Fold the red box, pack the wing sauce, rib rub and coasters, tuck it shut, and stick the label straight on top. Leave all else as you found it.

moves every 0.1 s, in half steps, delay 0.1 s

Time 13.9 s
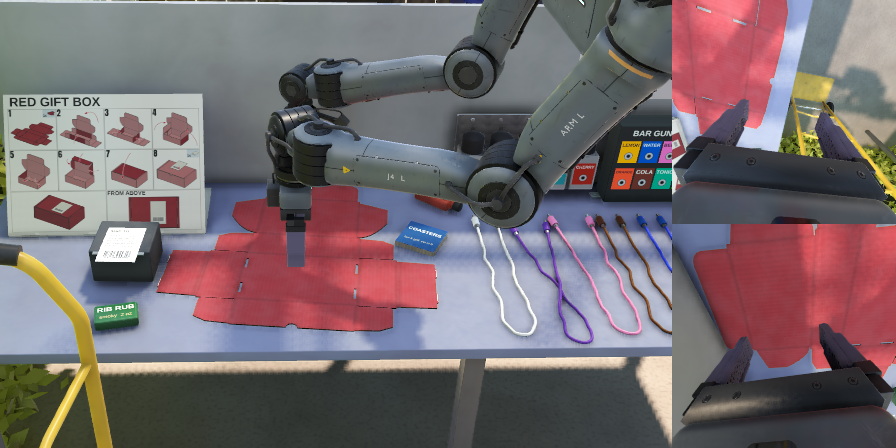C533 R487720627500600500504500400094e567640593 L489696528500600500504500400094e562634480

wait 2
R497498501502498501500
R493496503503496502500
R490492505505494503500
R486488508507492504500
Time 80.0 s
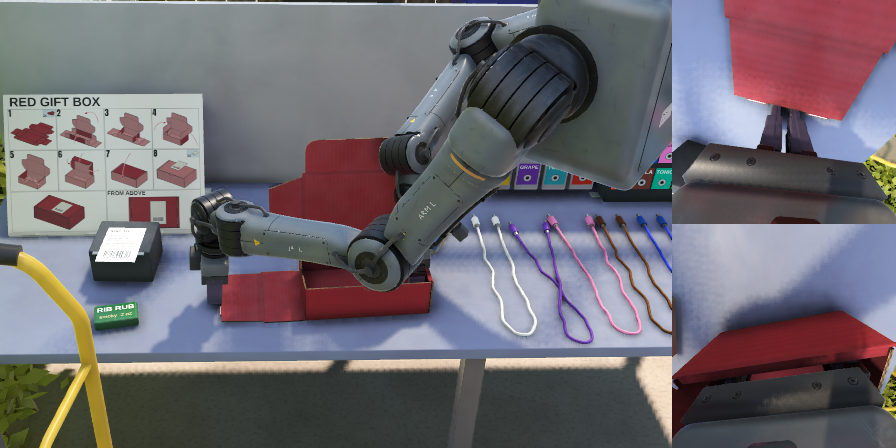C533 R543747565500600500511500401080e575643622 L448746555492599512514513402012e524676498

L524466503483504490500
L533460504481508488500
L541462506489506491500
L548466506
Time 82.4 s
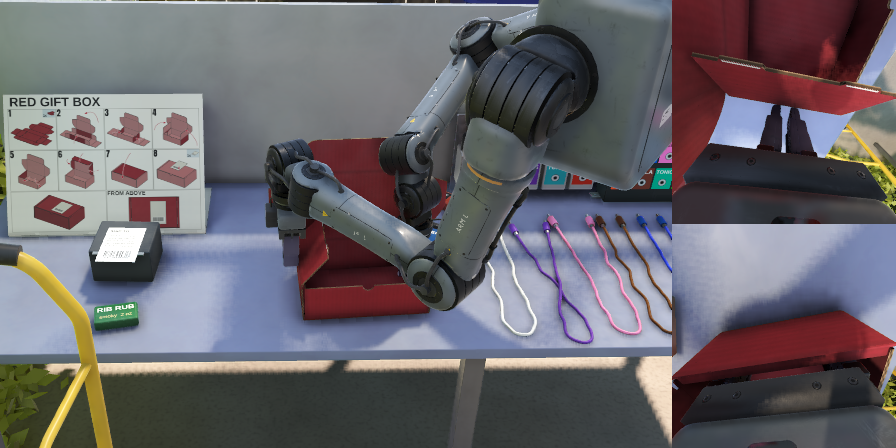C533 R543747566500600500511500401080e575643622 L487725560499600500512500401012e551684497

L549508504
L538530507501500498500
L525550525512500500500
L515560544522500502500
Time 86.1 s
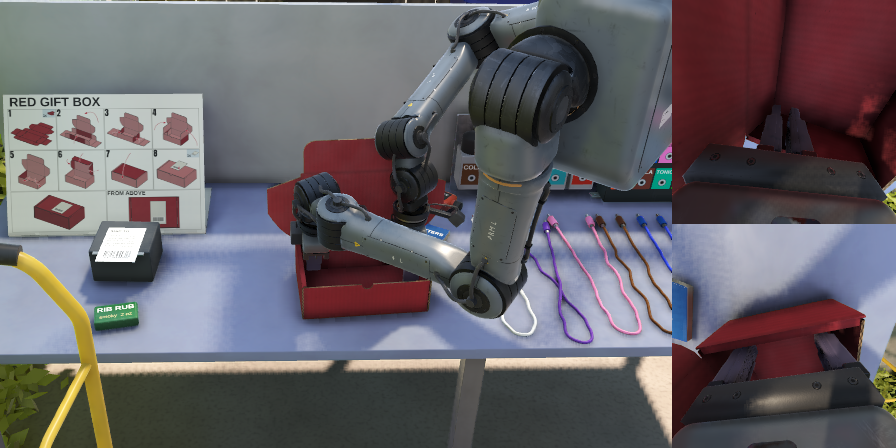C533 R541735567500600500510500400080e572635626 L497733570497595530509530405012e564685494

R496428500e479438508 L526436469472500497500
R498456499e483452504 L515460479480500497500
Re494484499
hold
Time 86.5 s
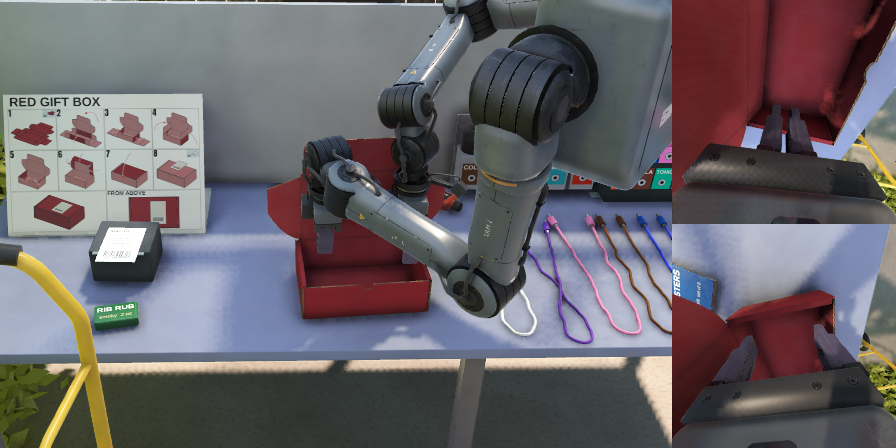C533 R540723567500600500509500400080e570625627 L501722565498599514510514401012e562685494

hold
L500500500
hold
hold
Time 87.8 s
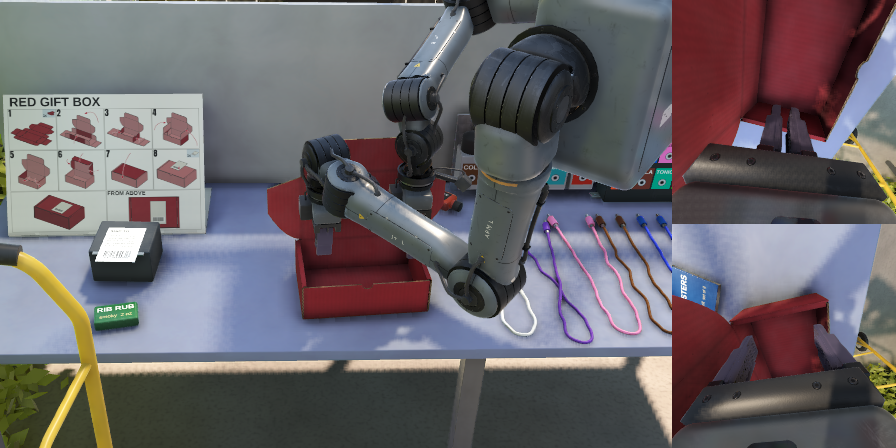C533 R544715566500600500509500400080e568618629 L499721560498599513521513403012e564686493

R547422503e499416516 L475488438497464498540
R546422517501504498500e511414521 L475492438497464498540e510502487
R540426530501508498500e524420529 L477494439499466497533e511502490
R534432547501512498500e542436542 L477494439499466497500e507502485
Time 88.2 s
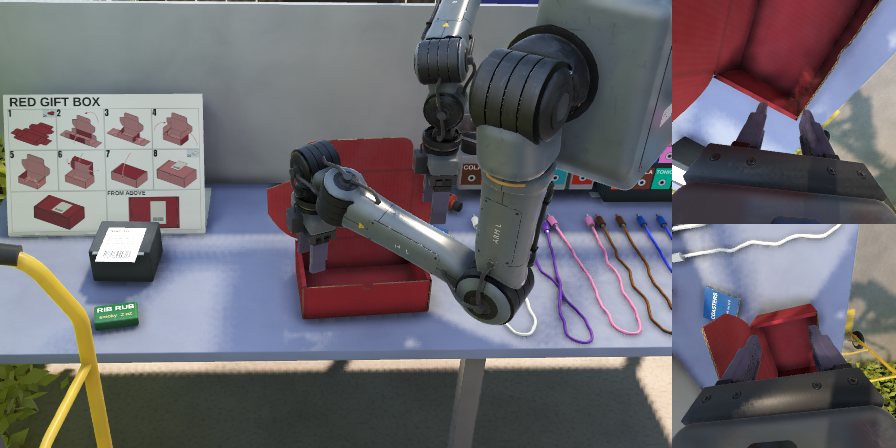C533 R554698569499600501506501400067e571599633 L493719546497599511547511412061e567686490

R527442563501518498500e553434547 L475494438497466498500e501502484
R517458576501520498500e563434546 L474496439497464498500
R509474585501518498500e571456549 L475498438497464498500
R504490589503518499500 L476498436497466498500
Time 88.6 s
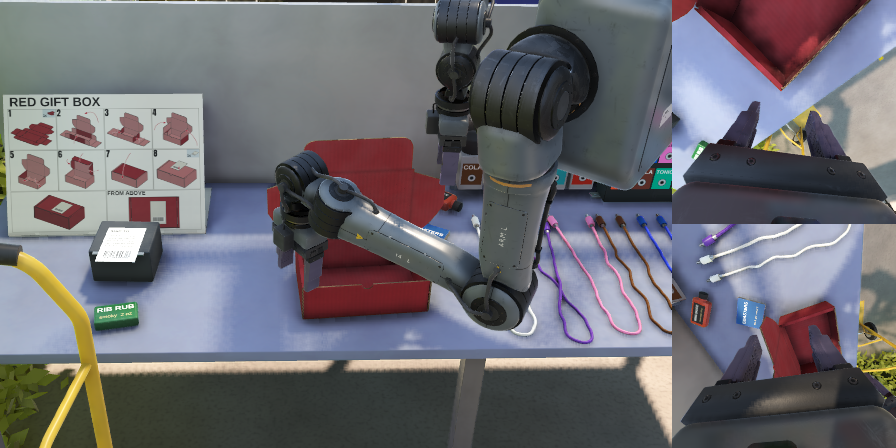C533 R558688585500600501493501400067e585587644 L488717532496600509569509428065e567686487

R500504592504520498500 L477498439499466497500
R495518591504520498500 L475498438499466497500
R495526588503520499500 L475498438497466498500
R497534585502520501500 L475498438497464498500
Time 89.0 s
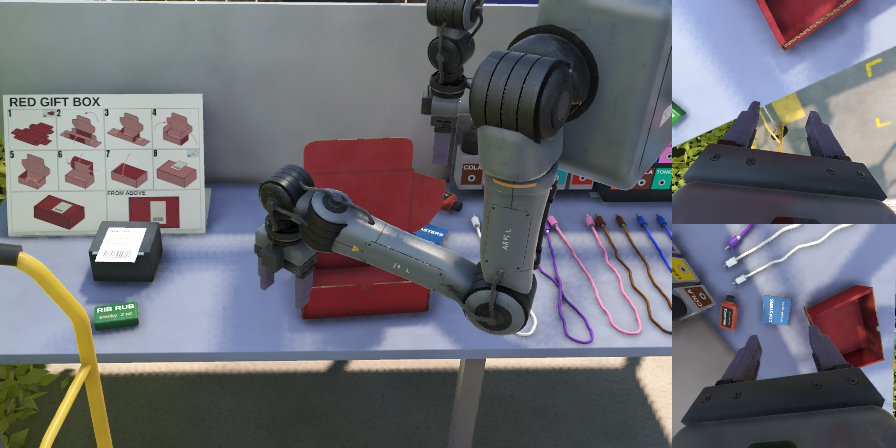C533 R557691605502600503477503403067e599589653 L482717518496600507586506449065e566686485

R498542583503520499500 L475498438497464498500
R498548579503518499500 L477500439498466499500
R499552574503518499500 L475500438498466499500
R503556572503520499500 L476502436498464496500
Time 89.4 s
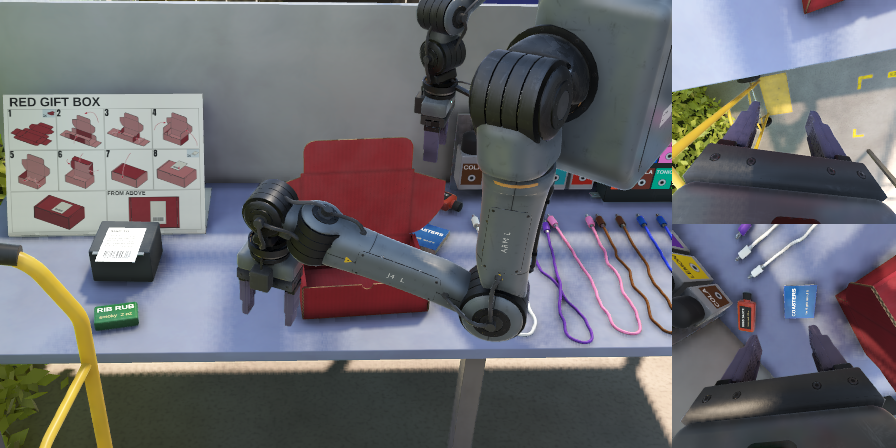C533 R557701623503600504463505407067e607595657 L477717504497600504596504474065e564687482

R504560570503520499500 L475502438498464496500
R504564566503520499500e525552509 L475502438497466498500e481500493
R508566564502520501500e525554506 L477502439497466498500e482500491
R511570558503518502500 L477504439499466497500
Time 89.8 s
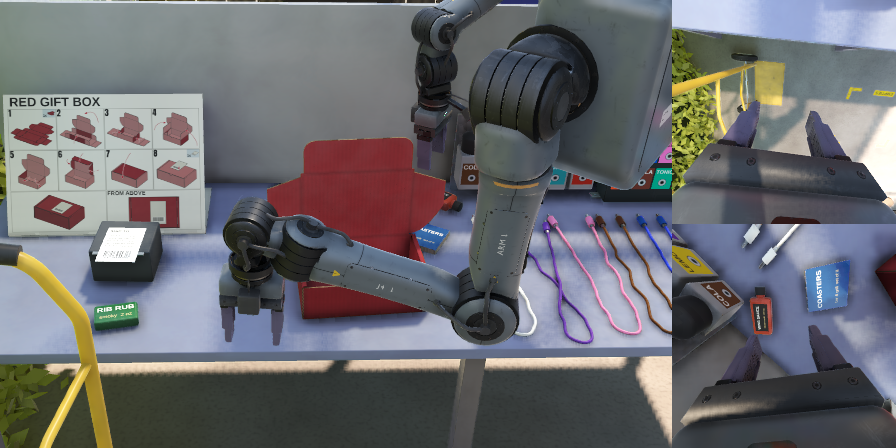C533 R559715638504600505449506414067e612605659 L472717490498600502600502501065e559687480

R513572555504518500500 L477508439499466497500
R513574548503520499500 L477514439497464498500
R513572541503518499500 L480516445497468498500
R509544524502510501500 L489510468498480499500
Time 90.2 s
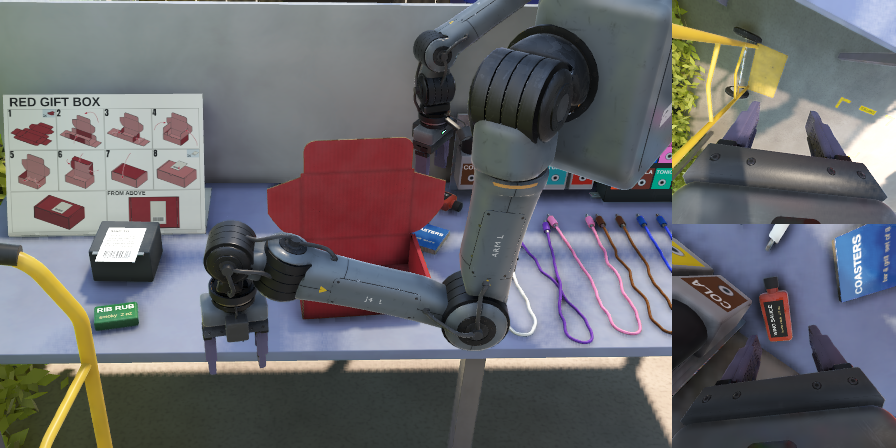C533 R562732649506600506438509422067e612615658 L467720477500600501596500527065e555687477

R502514508 L496504491
hold
hold
hold
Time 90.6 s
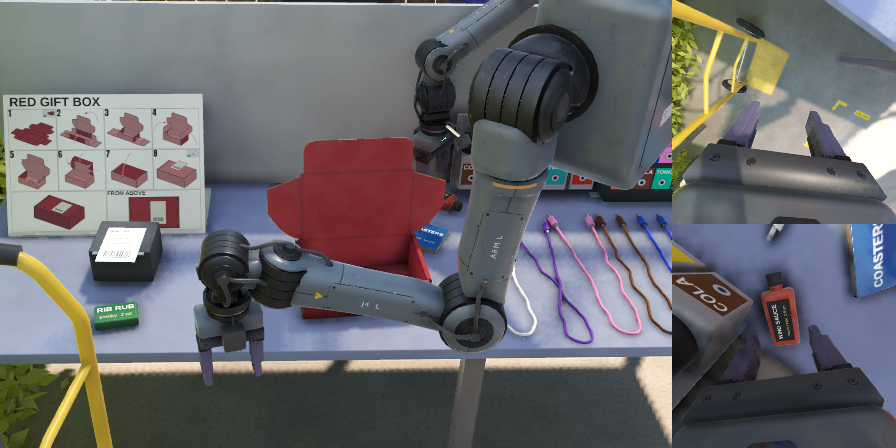C533 R562734650505600507437508423067e613616658 L466721476500600500595500530065e554687476

hold
L500500500
hold
R502510501
R502526504
R502538504
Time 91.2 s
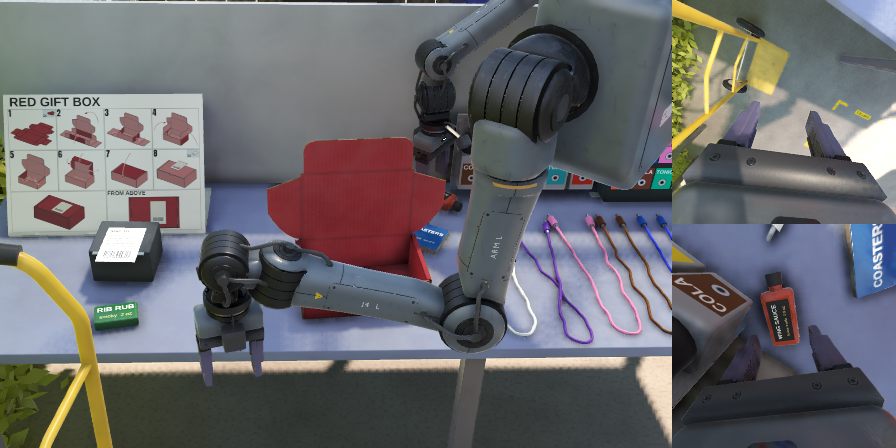C533 R562735651505600507437508423067e612617657 L466721476500600500595500530065e554687476

R502538504
R502536504
R501534503
R502526501
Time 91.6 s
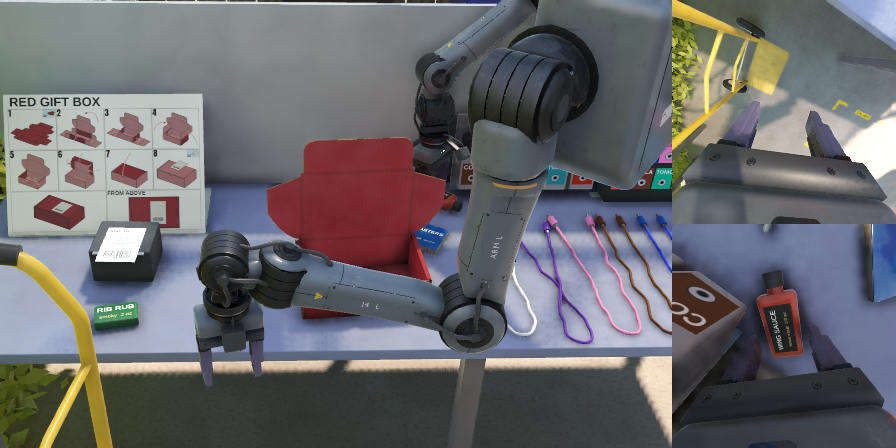C533 R563744651505600507437508423067e610623656 L466721476500600500595500530065e554687476

hold
hold
hold
hold
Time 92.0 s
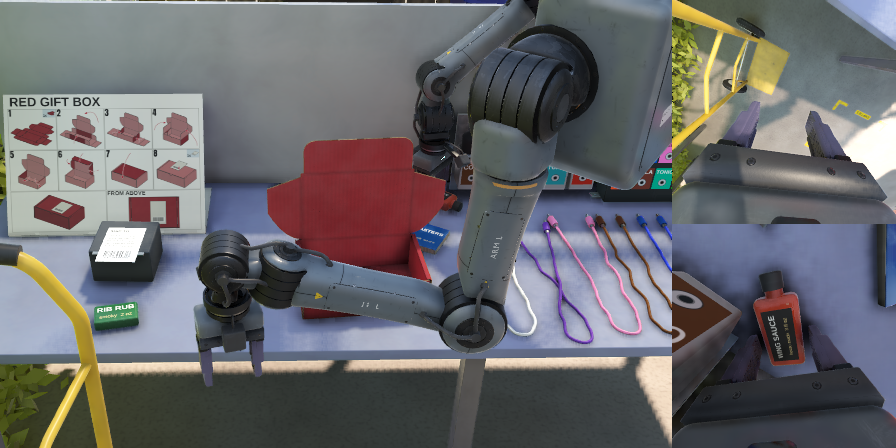C533 R563746651505600507437508423067e610623655 L466721476500600500595500530065e554687476

R500500500500500500497
hold
hold
R500500500500500500497
hold
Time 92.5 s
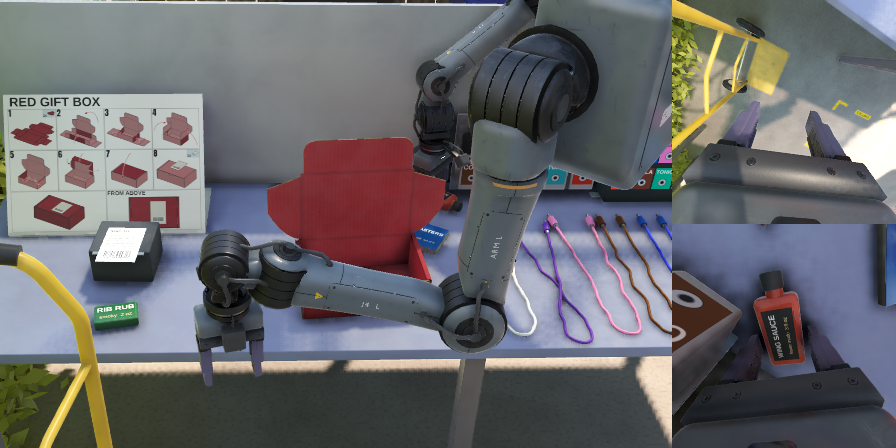C533 R563746651505600507437508423062e610623655 L466721476500600500595500530065e554687476

R500500500500500500497
hold
R500500500500500500497
hold
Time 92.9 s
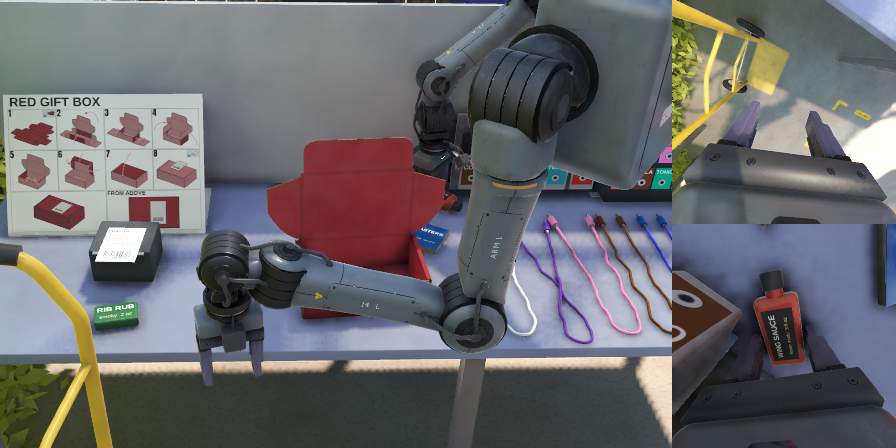C533 R563746651505600507437508423056e610623655 L466721476500600500595500530065e554687476

R500500500500500500497
hold
R500500500500500500497
hold
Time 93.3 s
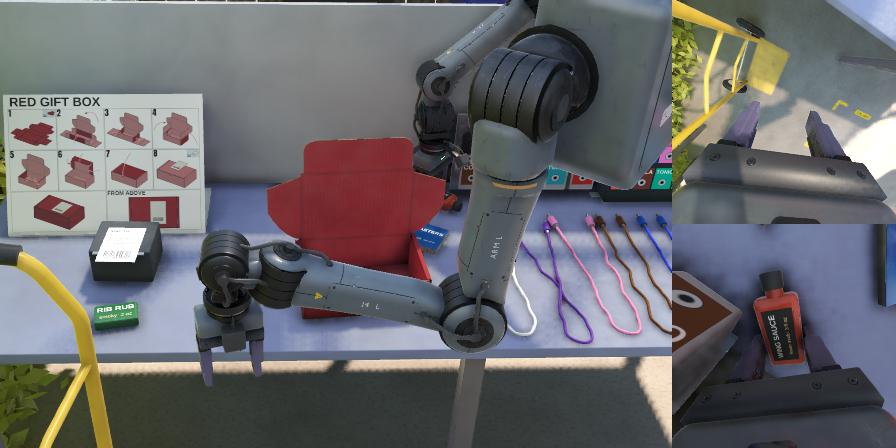C533 R563746651505600507437508423050e610623655 L466721476500600500595500530065e554687476

R500500500500500500497
hold
R500500500500500500497
hold
R500500500500500500497
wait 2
R500482500
R500462493
R504456463500492500500
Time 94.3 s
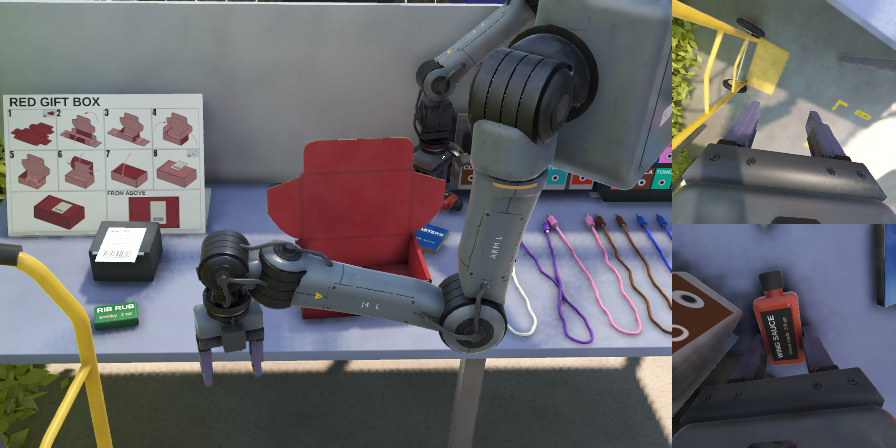C533 R563743651505600507437508423049e612621656 L466720476500600500595500530065e554687476

R512462427500486500500
R519470408500484500500e496484502
R524476404499482497500
R525478405498482499500
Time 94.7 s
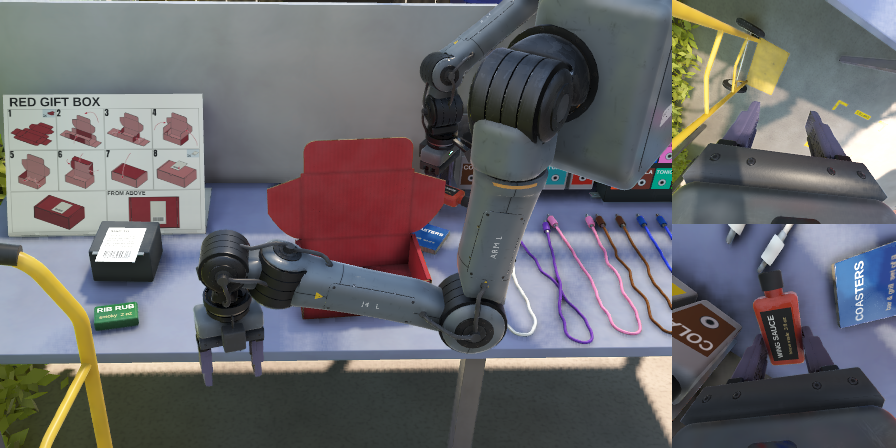C533 R566735635504600507445509417049e612618657 L466721476500600500595500530065e554687476

R529480407500482500500
R533482408500482500500
R533484405500482500500
R533482408498484499500e477530484
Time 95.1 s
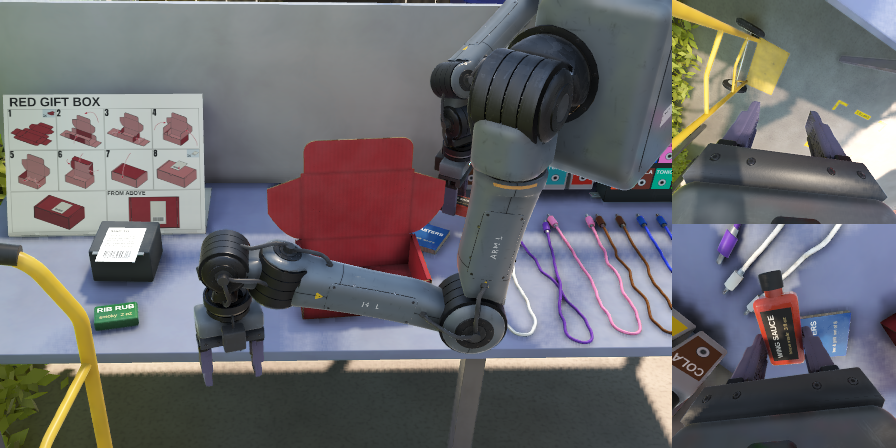C533 R573731614503600508457509410049e608620655 L466721476500600500595500530065e554687476

R531482408498484499500
R527482406500482500500
R517480404500482500500e415514455
R494480407501482498500e396506443
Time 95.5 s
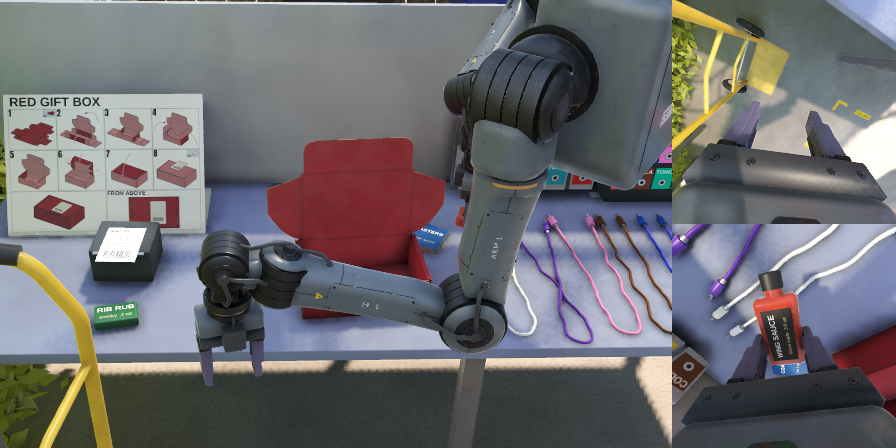C533 R579727593502600508470508405049e596626649 L466721476500600500595500530065e554687476

R468480415501482498500e417530437
R443482429498484499500e426510440
R425484447498484499500e412458441
R406486466500482500500e418440442
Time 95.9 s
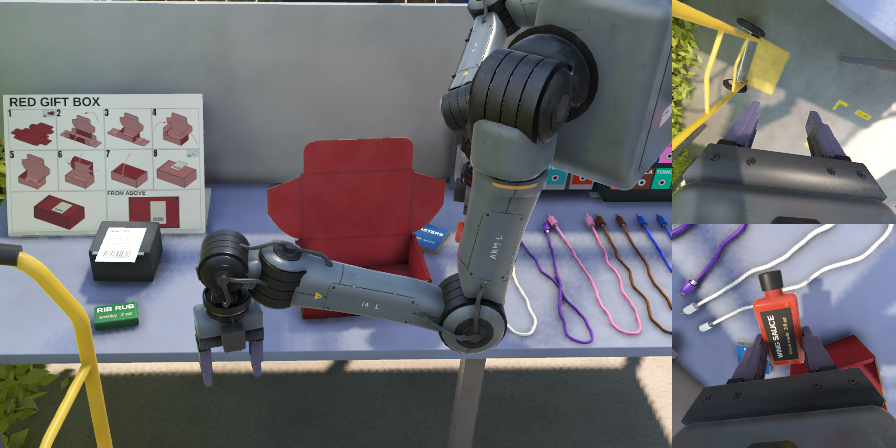C533 R570723576502600508482508402049e576625635 L466721476500600500595500530065e554687476

R401490474500482500500e445464452
R403494478500482500500e461482460
R404496483500482500500e466484463
R400496487499484502500
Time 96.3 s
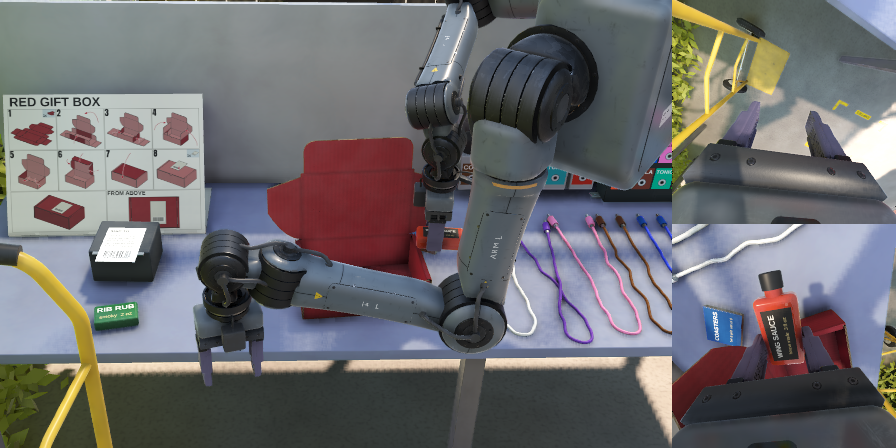C533 R549721570501600509496509400049e566618625 L466721476500600500595500530065e554687476

R400500487499484502500
R403510490500482500500
R412516490500484500500
R447510495500490500500
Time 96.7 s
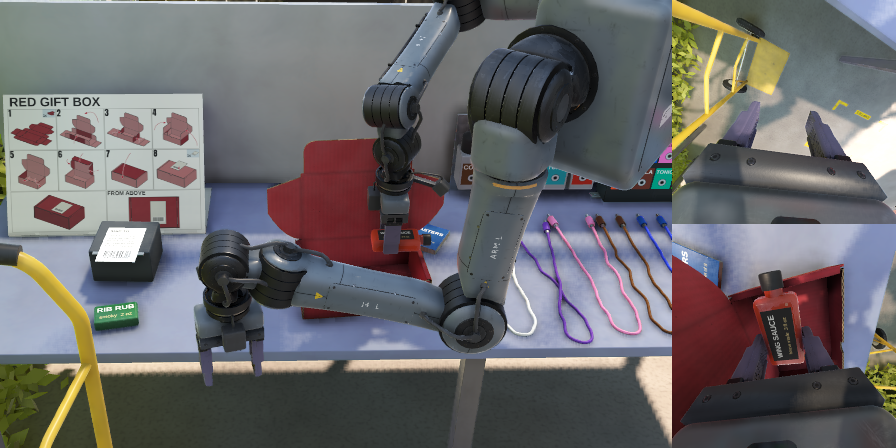C533 R526722568500600509510509401049e560618615 L466721476500600500595500530065e554687476

hold
hold
R502500501
hold
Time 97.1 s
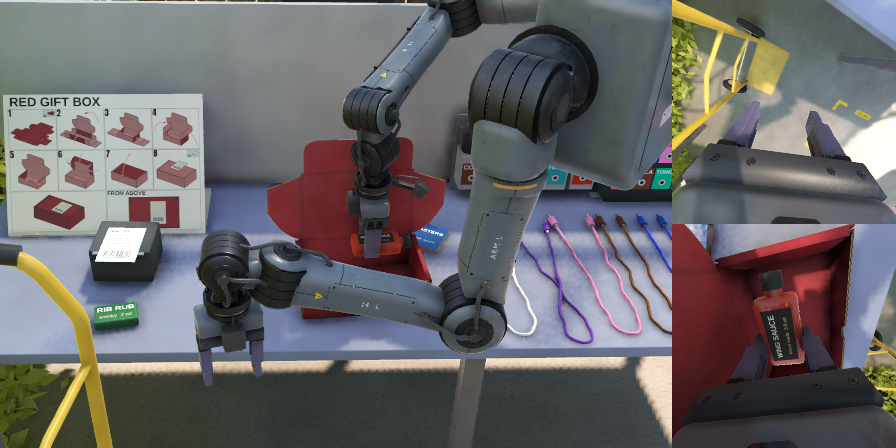C533 R522723567499600509512509401049e559618614 L466721476500600500595500530065e554687476

hold
R502536501
R500574500e501542479
R501586498e501546475
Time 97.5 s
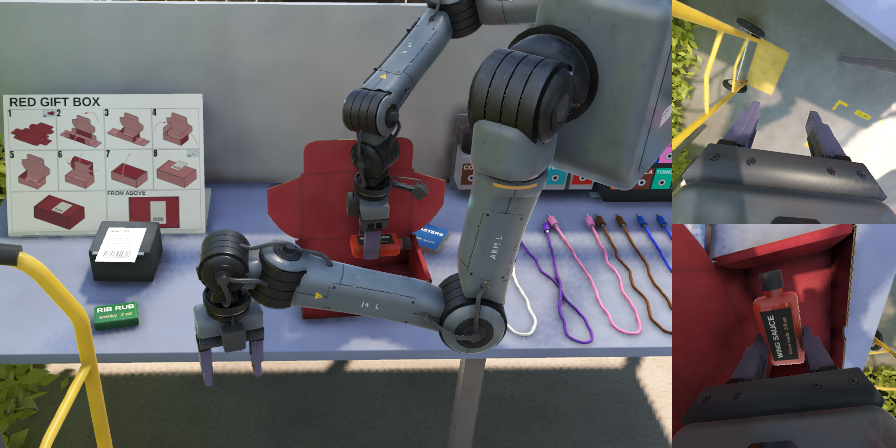C533 R522729568500600509512509401049e559623612 L466721476500600500595500530065e554687476

R501578498e505544477
R500560500e506534483
R500538500
R499518502
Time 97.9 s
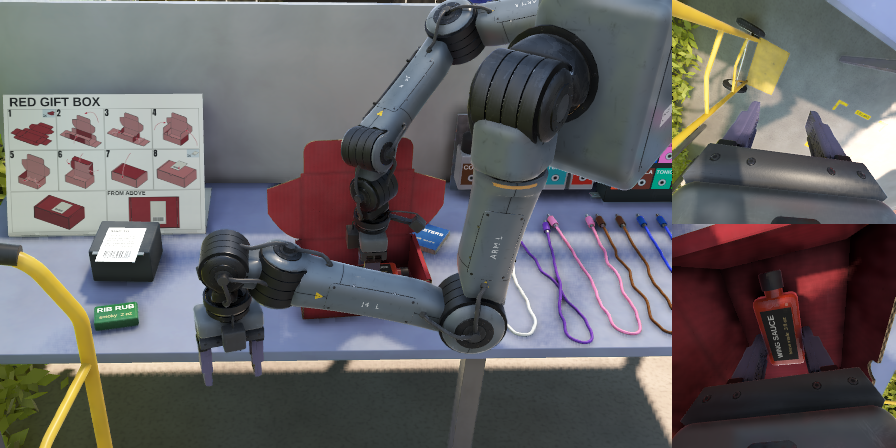C533 R522744567499600509512509401049e560631607 L466720476500600500595500530065e554687476

R500504500
hold
hold
R500500500499500502512
hold
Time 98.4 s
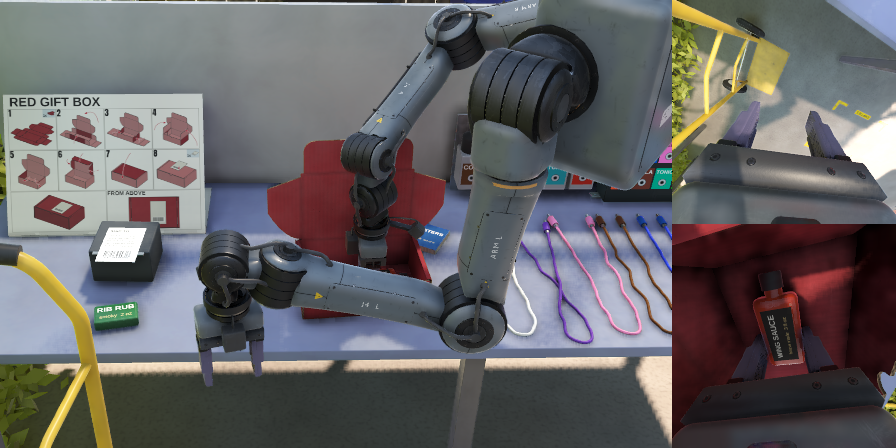C533 R522745567499600509512509401049e560631607 L466721476500600500595500530065e554687476

hold
hold
hold
hold
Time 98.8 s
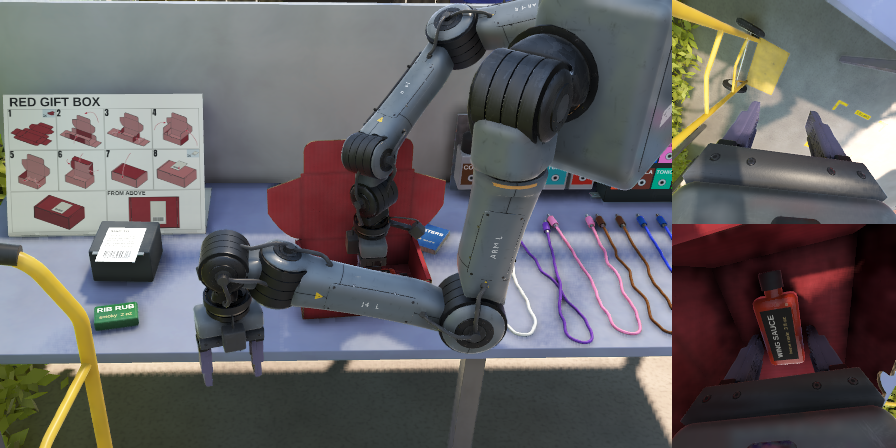C533 R522745567499600508512508401061e560631607 L466721476500600500595500530065e554687476

hold
hold
R500486500
R500464500
R499444502
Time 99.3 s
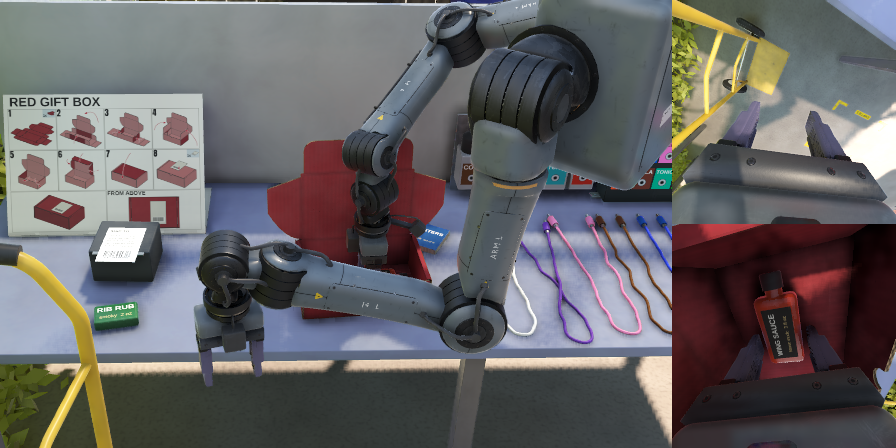C533 R522742567499600508512508401061e560629609 L466721476500600500595500530065e554687476

R497434501
R500430500e492456514
R502430501501500498500e493452515
R500446500
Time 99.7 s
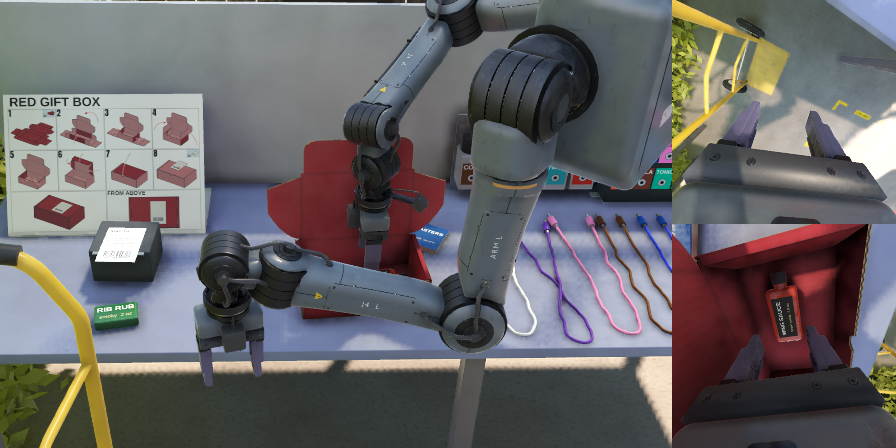C533 R522726567499600508512509401061e559620613 L466721476500600500595500530065e554687476

R500476500
R501494498
hold
hold
R524484480497500501500
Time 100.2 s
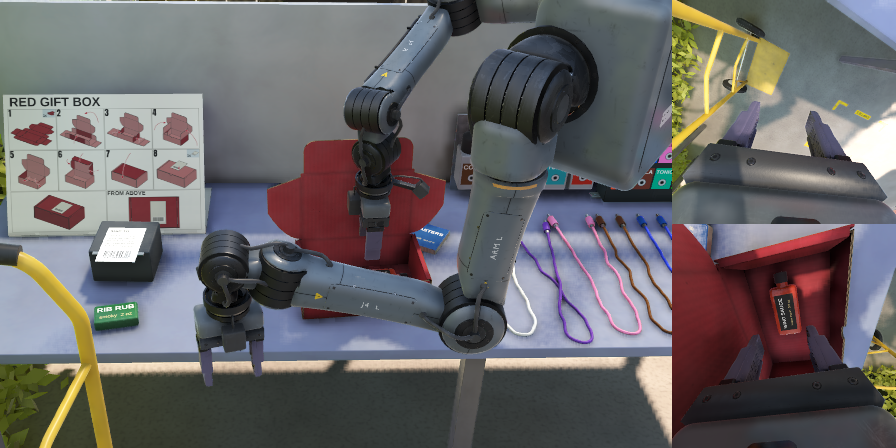C533 R522723567499600509512509401061e559618614 L466720476500600500595500530065e554687476

R551468456496500500500
R564472446494500499500
R566484442494500499500e496502491
R567492440494500499500
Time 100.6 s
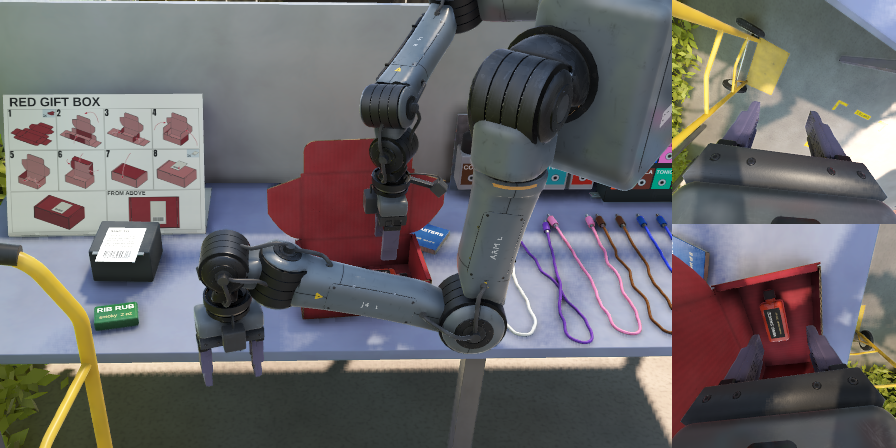C533 R533718558499600505512505401061e559617615 L466721476500600500595500530065e554687476

R567500440
R566514442494500499500
R558522449494500499500
R534516472
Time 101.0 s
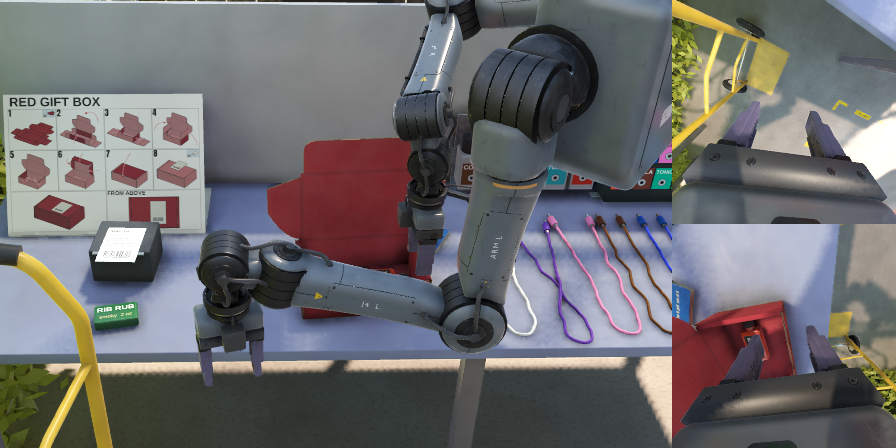C533 R548719545500600501512501401061e559623611 L466721476500600500595500530065e554687476

R511506490
hold
hold
B500500499
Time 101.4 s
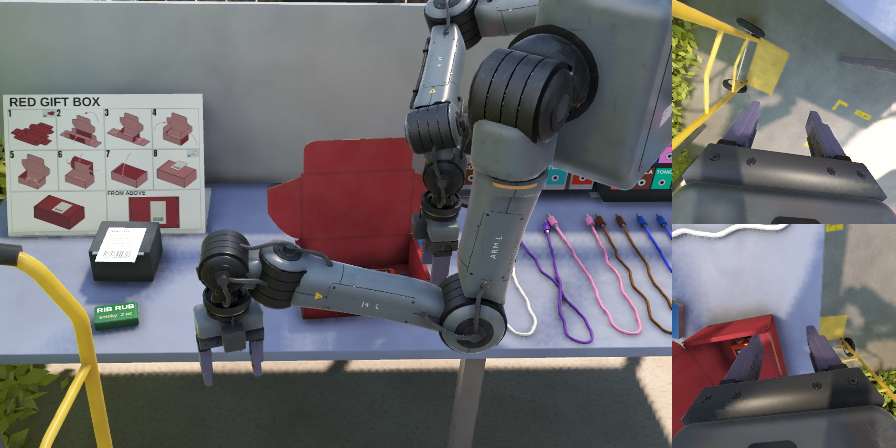C533 R551720542500600500512500401061e559624610 L466721476500600500595500530065e554687476

B500500492
B500500479
B500501464
B500501451
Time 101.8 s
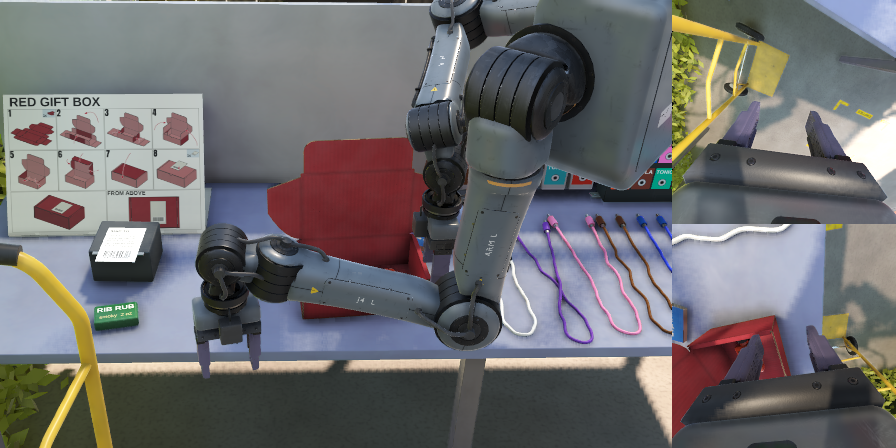C533 R552720546500600500506500400061e564624612 L464721484500600500597500524065e551687479

B499501441
B499500433
B499500430
B500501431
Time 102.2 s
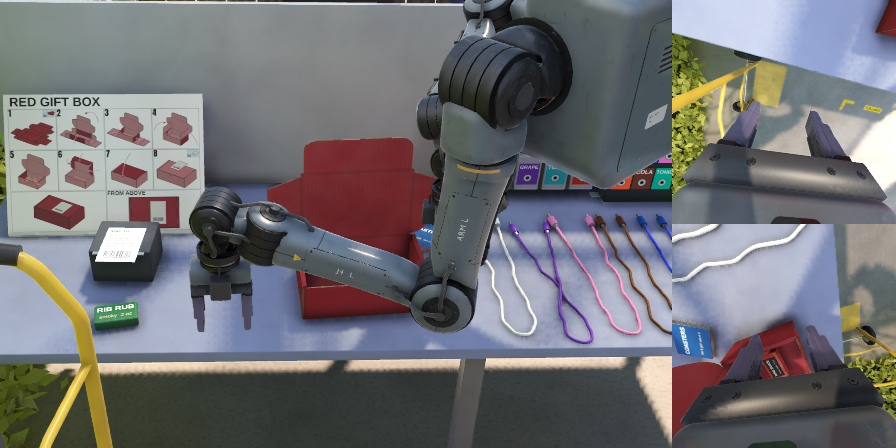C533 R558720555500600500486500401061e583624618 L459721513500600500600500504065e544687490

B500501435
B500501442
B499501452
B499500464
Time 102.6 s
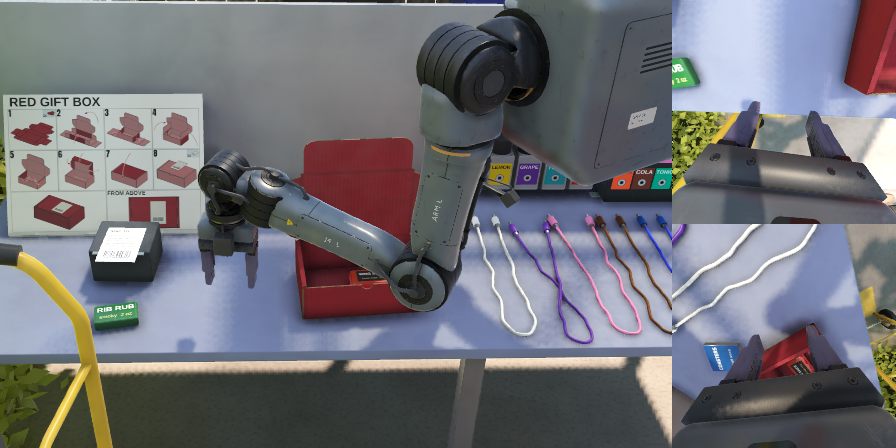C533 R565720563500600500468500405061e601624620 L460721539500600500599500486065e539687501

B500500479
hold
hold
hold
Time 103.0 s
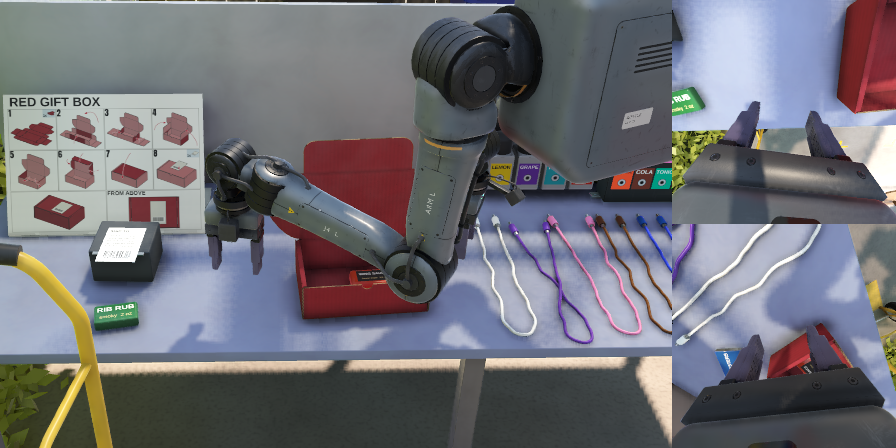C533 R566720564500600500465500406061e605624620 L461720545500600500598500482065e539687504

hold
hold
hold
hold
L473494498500516500505
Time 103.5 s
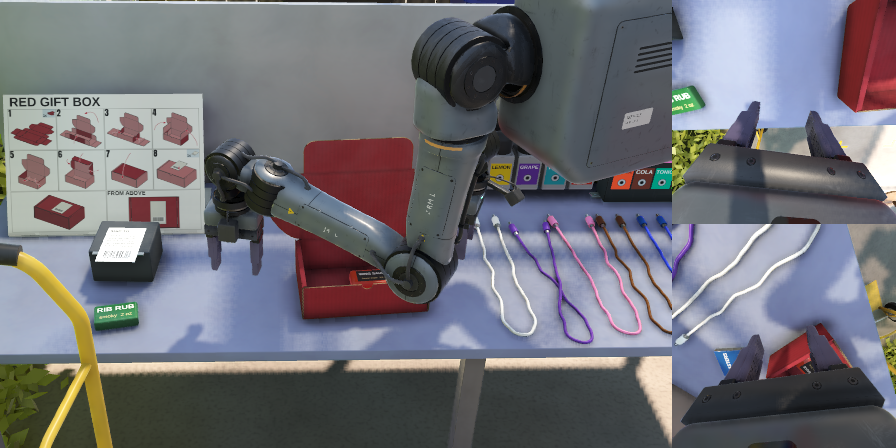C533 R566720564500600500465500406061e605624620 L461721544500600500598500482065e539687504

L445490494500532500500
L431496493500538500500
L431506493500538500500
L434510492500538500500
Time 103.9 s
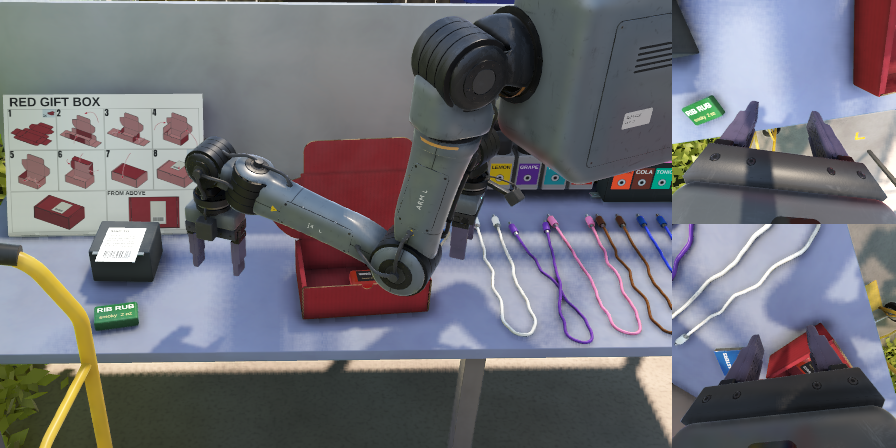C533 R566720564500600500465500406061e605624620 L449720543501600500592500460070e529685510

L434512492499536502500
L434514492499536502500
L434516492500538500500
L433516494500538500500
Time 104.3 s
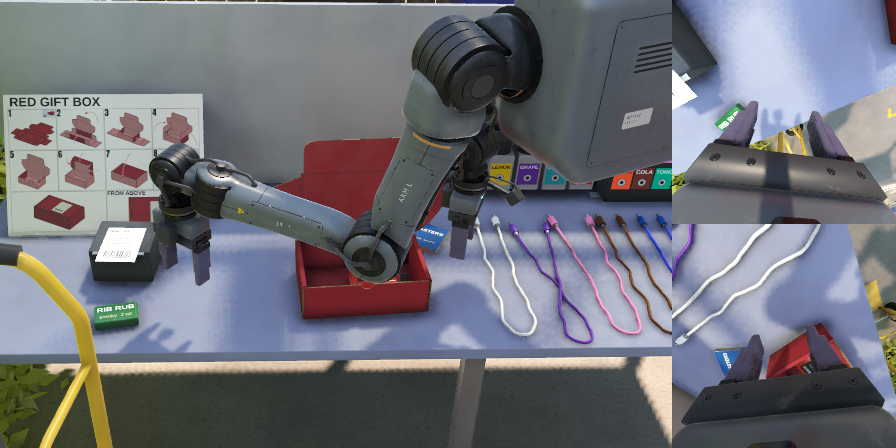C533 R566720564500600500465500406061e605624620 L435723542501600500576499436070e517681513

L434516492502536501500
L436520493501536503500
L436522493499536502500
L436522493500538500500
